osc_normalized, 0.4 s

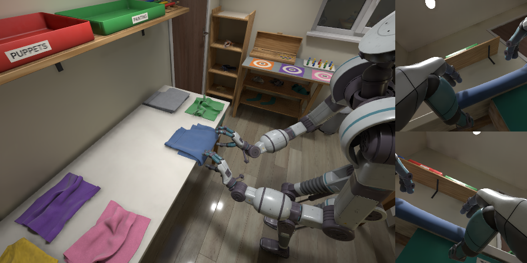R 625 -84 798, 97 19 -15, 16 -2 99, 91, tips 21 2 153, 30 114 155, 6 114 155. L 627 110 792, 96 -23 -16, -17 0 -99, 91, tips 21 -2 153, 30 -114 155, 6 -114 154. Base. Camera 438 768 1649, 27 -68 -68, -92 -40 4

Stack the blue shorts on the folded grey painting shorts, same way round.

[0.156, 0.002, -0.003, 0.000, 0.000, 0.000, -0.55, 0.000, 0.000, 0.000, 0.000, 0.000, 0.000, 0.000, 0.000, 0.000, 0.154, -0.006, -0.002, 0.000, 0.000, 0.000, -0.55, 0.000, 0.000, 0.000, 0.000, 0.000, 0.000, 0.000, 0.000, 0.000, 0.000, 0.000, 0.000]
